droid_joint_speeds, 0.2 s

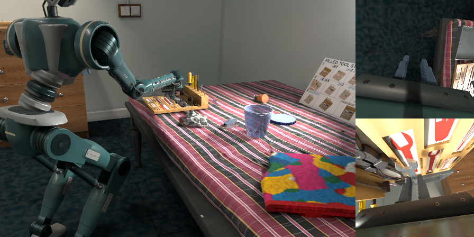R joints 42 -8 19 55 26 -71 113, 667 -120 64, 48 58 -66, -77 64 0, 14. L joints 56 69 -58 118 65 -81 85, 459 314 182, 34 0 -94, 60 -77 22, 28. Torso joints 201. Base. Camera -853 -1105 575, 80 48 -34, 52 -86 0

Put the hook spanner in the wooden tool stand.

[-0.06, -0.01, 0.04, 0.02, 0.06, 0.06, -0.08, 1.00, 0.00, 0.00, 0.00, 0.00, 0.00, 0.00, 0.00, 0.74, -0.001, 0.000, 0.000, 0.00]
